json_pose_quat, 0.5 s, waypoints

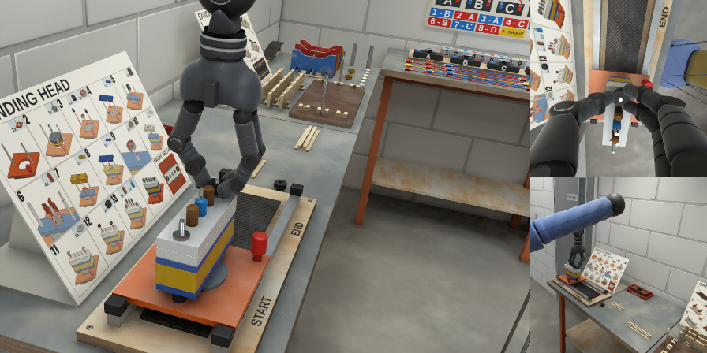R 658 -23 182, 0 1 -100, -100 4 0, 14, tips 0 -19 175, 15 17 176, -15 19 177. Base. Camera 494 626 521, 13 -89 -44, -98 -19 10
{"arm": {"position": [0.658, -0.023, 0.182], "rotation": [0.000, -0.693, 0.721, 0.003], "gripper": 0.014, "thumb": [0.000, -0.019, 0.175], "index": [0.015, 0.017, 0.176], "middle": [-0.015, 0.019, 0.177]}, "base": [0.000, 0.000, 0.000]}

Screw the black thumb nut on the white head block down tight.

{"arm": {"rotation": [-0.002, -0.595, 0.804, 0.001], "gripper": 0.000, "thumb": [0.000, -0.012, 0.172], "index": [0.015, 0.011, 0.174], "middle": [-0.015, 0.013, 0.175]}}
